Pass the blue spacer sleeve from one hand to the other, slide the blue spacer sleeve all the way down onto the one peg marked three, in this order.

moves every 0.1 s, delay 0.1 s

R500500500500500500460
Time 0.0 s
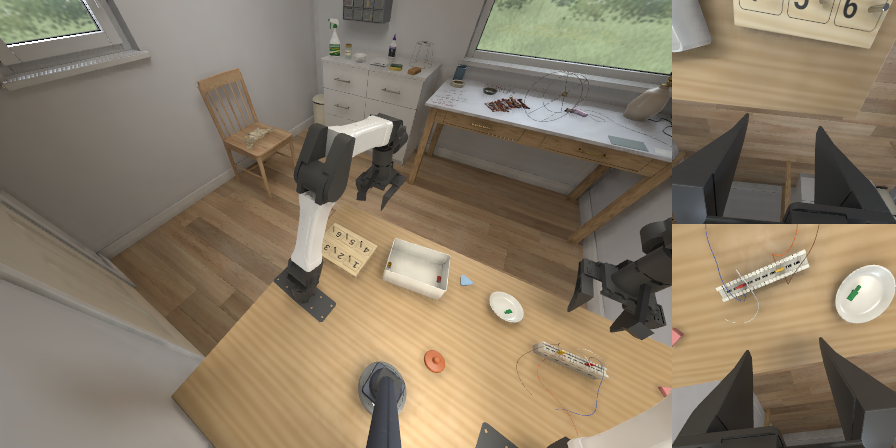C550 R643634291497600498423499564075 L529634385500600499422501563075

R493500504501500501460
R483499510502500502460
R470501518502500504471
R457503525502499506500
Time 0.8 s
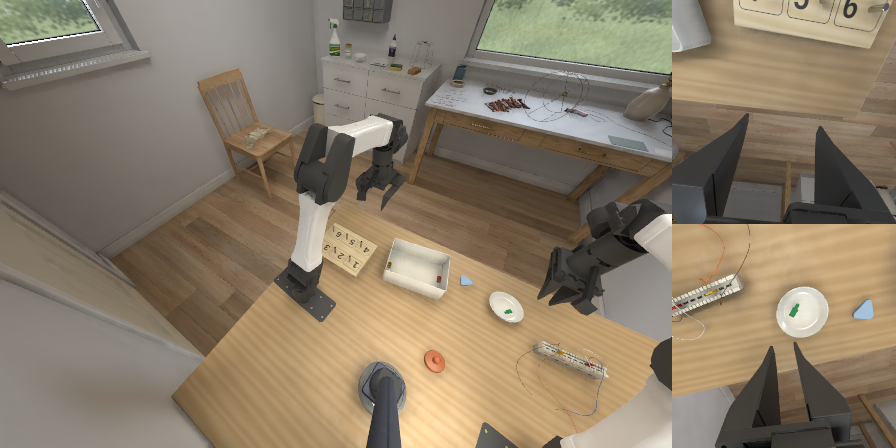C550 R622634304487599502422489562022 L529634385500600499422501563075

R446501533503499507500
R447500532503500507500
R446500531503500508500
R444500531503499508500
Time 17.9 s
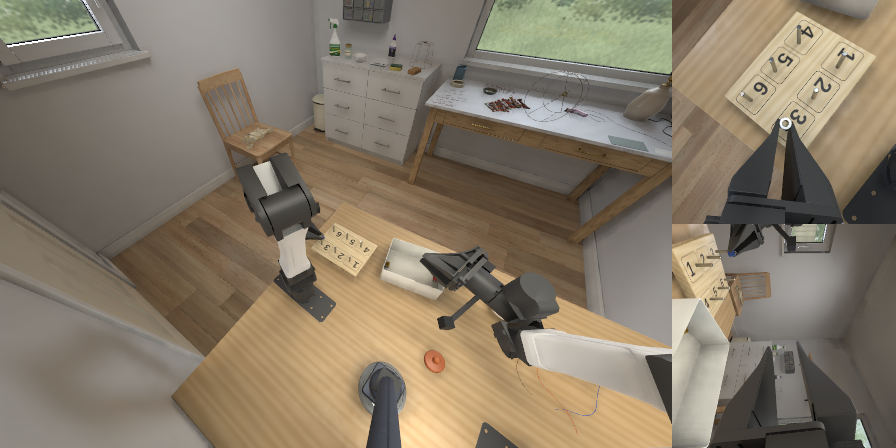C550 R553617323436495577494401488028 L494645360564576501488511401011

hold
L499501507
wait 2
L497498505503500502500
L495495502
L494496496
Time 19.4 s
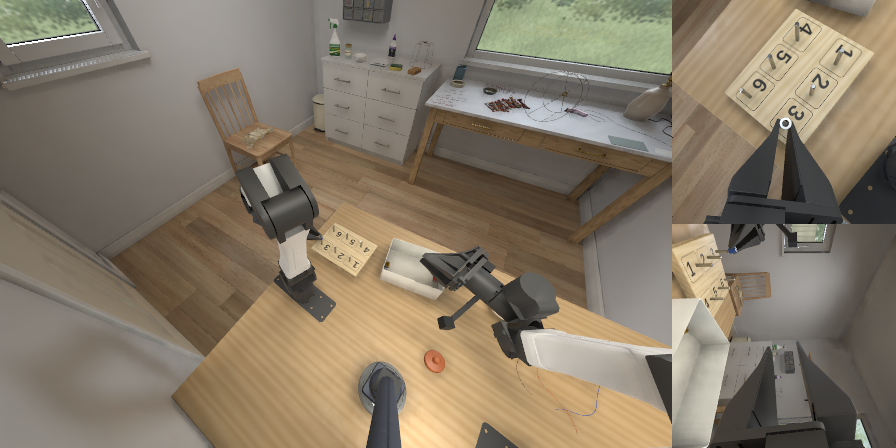C550 R553617323436495577494401488028 L493644359564577503489513401011

L499506499
L500504500
L500502503501500501500
L500501506
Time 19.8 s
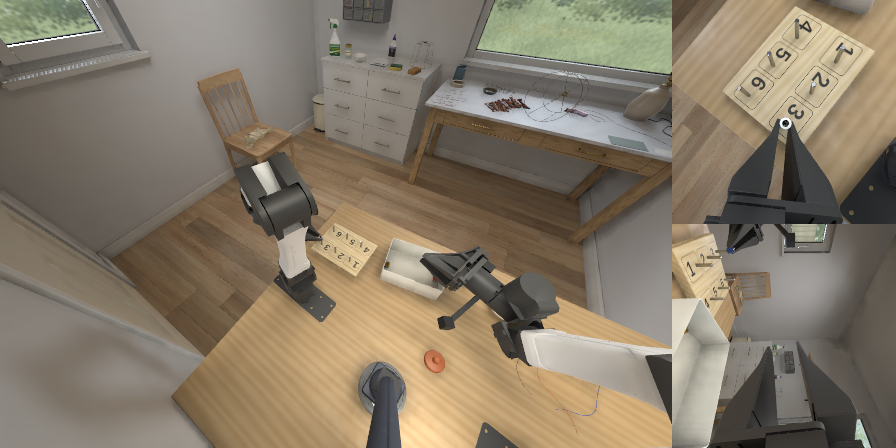C550 R553617323436495577494401488028 L493646359564577502489512401011

L500500507502500500500
L500500507
hold
hold
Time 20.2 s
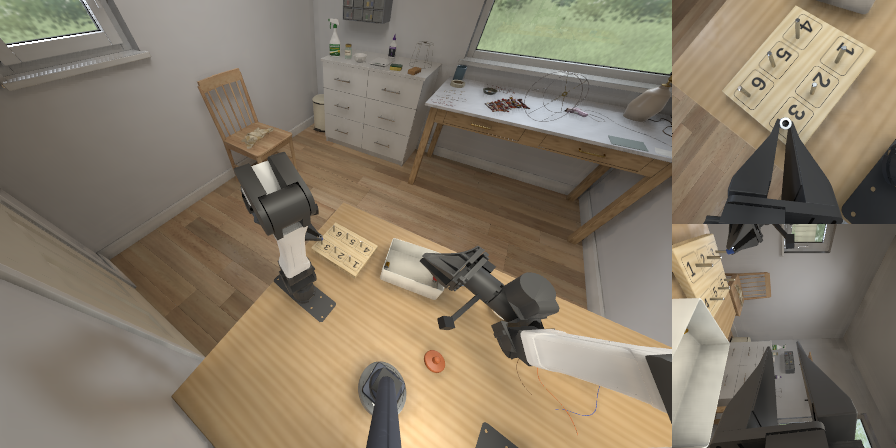C550 R553617323436495577494401488028 L493646359564577501488511401011

hold
L500500505497500503500
L500502503492500505500
L500503503489500506500
L500504503489500506500
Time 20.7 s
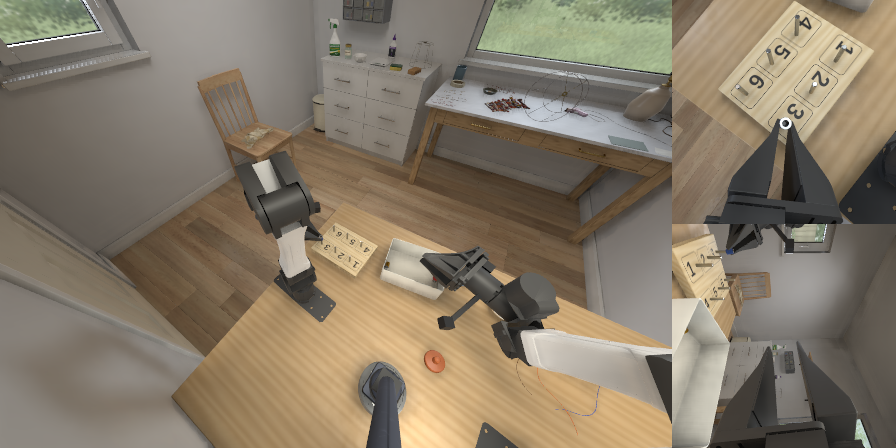C550 R553617323436495577494401488028 L493646359561579495487504401011

L500506503489500506500
L500508503491499506500
L501512501494499504500
L502514500497499502500
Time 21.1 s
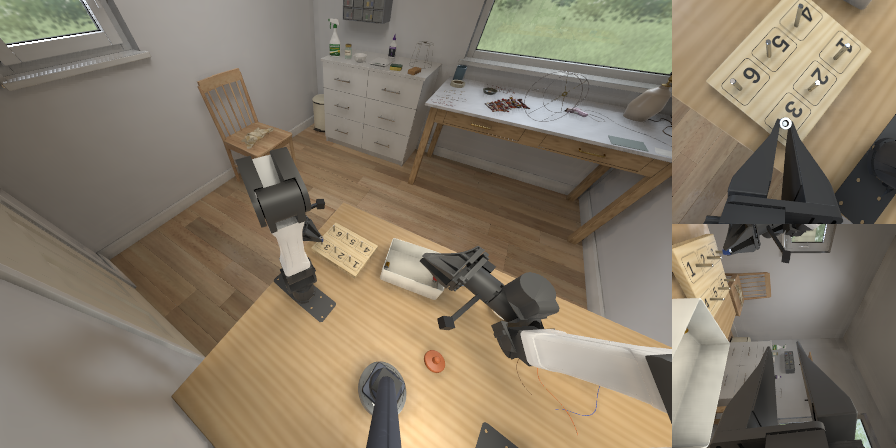C550 R553617323436495577494401488028 L493648359555582484487490401011

L502515499
L501514500
L500512500
L499511501500500500500
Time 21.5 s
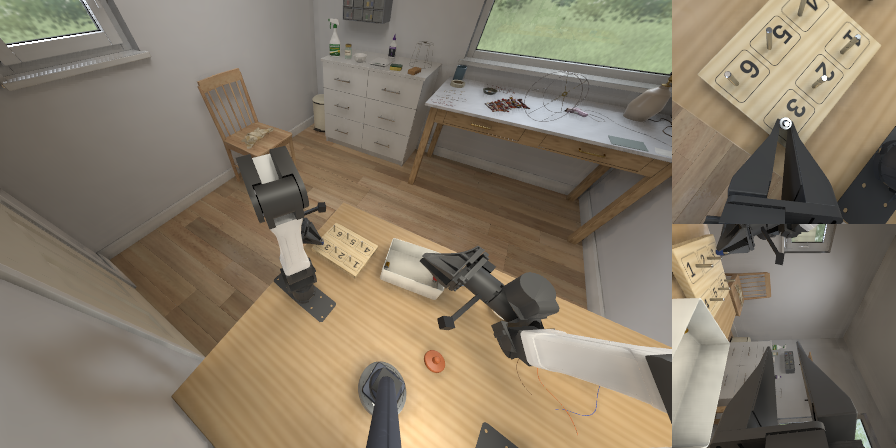C550 R553617323436495577494401488028 L493652359555582483487488401011

L498510501
L499510500
hold
hold
L499506499500501501521
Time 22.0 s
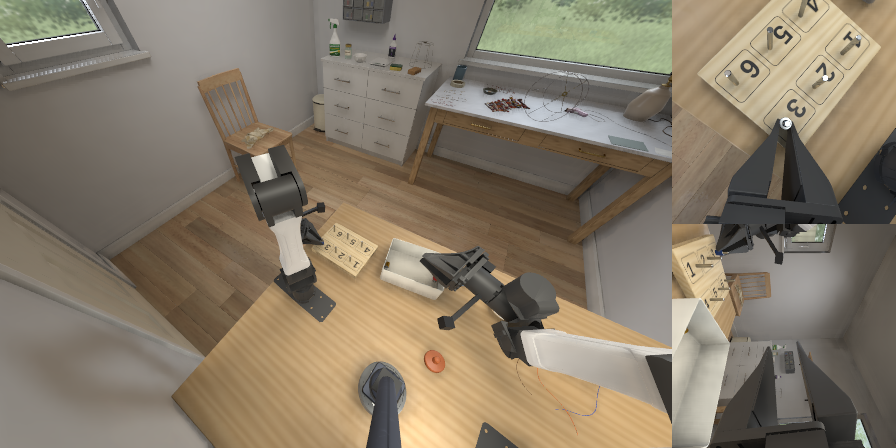C550 R553617323436495577494401488028 L493653359556581483488488401011

L500502498499501501500
L499498500500501501500
L498491502501500501500
L496483504502500502500
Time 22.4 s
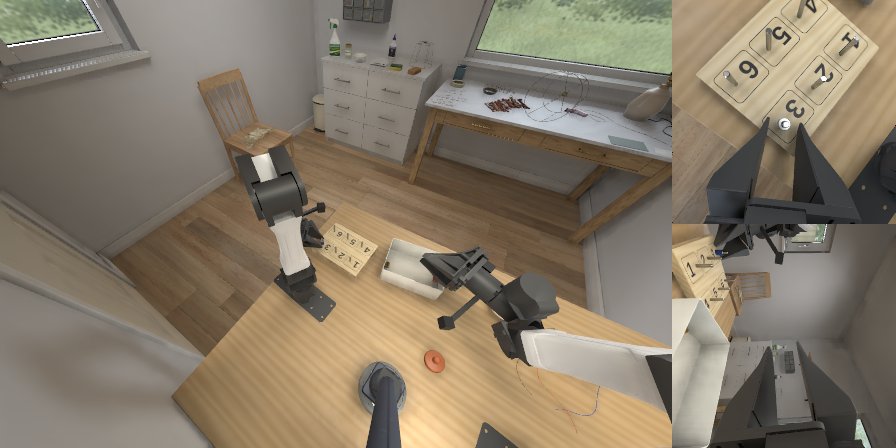C550 R553617323436495577494401488028 L493652359556581483488487402032

L495476505503501502500
L494471504503501501500
L494468502
L493468501
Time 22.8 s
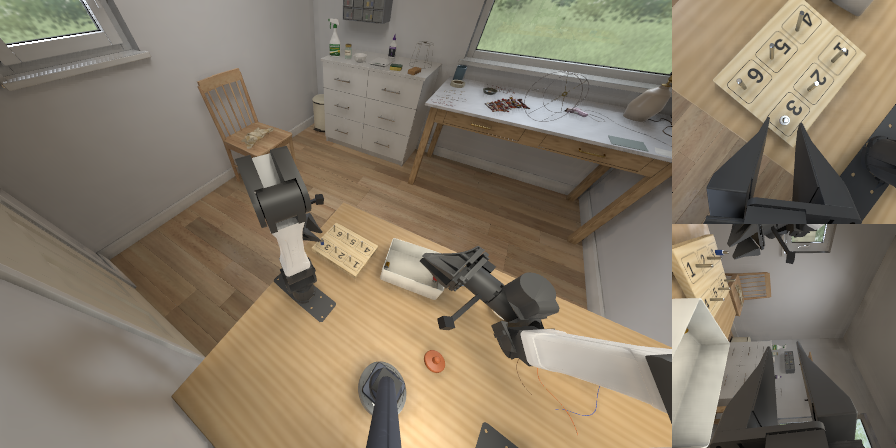C550 R553617323436495577494401488028 L492643360556581484488489401032

L493469501
L493476501
L495483501
L497491500
